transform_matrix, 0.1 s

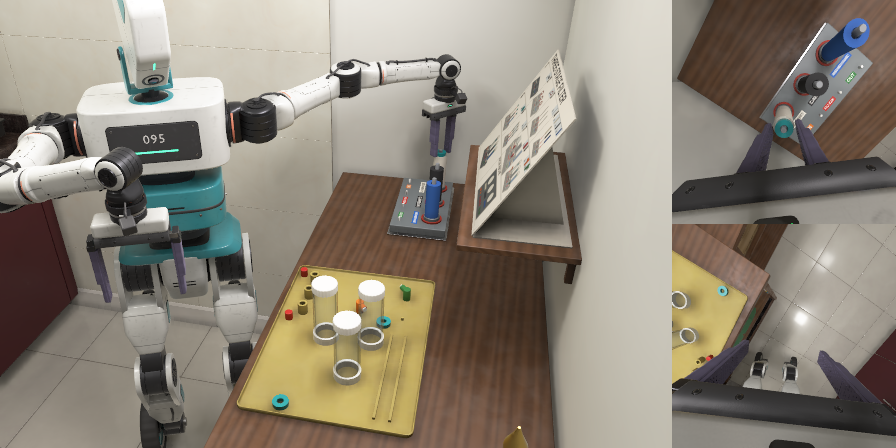R 508 -15 252, 0 0 -100, 0 -100 0, 128. L -152 794 166, 0 0 -100, 36 -93 0, 42. Base. Camera 1506 192 985, -84 14 -53, 17 99 -1
right matrix: 1.000 -0.001 0.000 0.508 -0.001 -1.000 0.000 -0.015 0.000 0.000 -1.000 0.252; gripper: 0.128
left matrix: 0.934 0.358 -0.001 -0.152 0.358 -0.934 -0.001 0.794 -0.001 0.001 -1.000 0.166; gripper: 0.042
base: 0.000 0.000 0.000

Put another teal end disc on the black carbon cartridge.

left matrix: 0.932 0.362 -0.001 -0.151 0.362 -0.932 -0.001 0.794 -0.001 0.001 -1.000 0.170; gripper: 0.047
